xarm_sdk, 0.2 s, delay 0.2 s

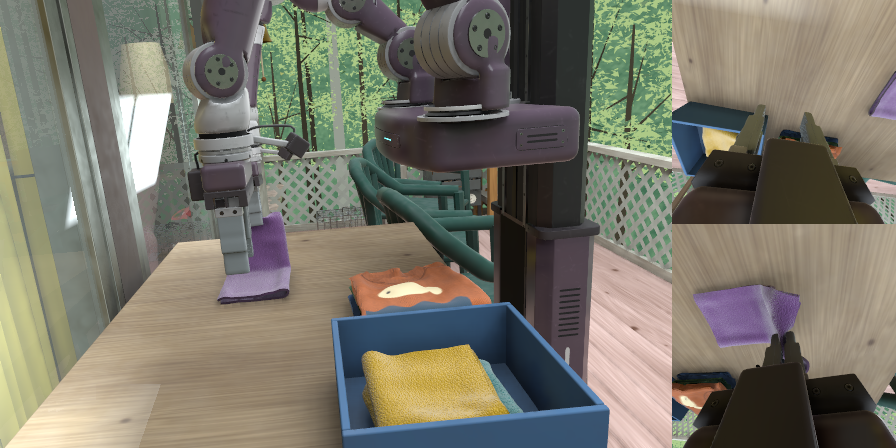R 408 -147 109, -5 12 -99, 0 -99 -12, 8. L 389 309 175, 0 0 -100, 0 -100 0, 52. Base. Camera 300 941 373, -6 -96 -26, -99 8 -8
right.set_servo_cartesian([408.1, -146.7, 109.0, -173.3, 3.0, 0.2])
right.set_gripper_position(72)
left.set_servo_cartesian([389.4, 309.1, 174.7, 179.7, 0.1, 0.0])
left.set_gripper_position(469)
base.move(0.0, 0.0, 0.0)

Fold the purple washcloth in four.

right.set_servo_cartesian([407.8, -122.5, 124.5, -178.4, 4.0, 0.2])
right.set_gripper_position(40)
left.set_servo_cartesian([389.2, 308.8, 174.8, 179.7, 0.0, 0.0])
base.move(0.1, 0.1, 0.0)
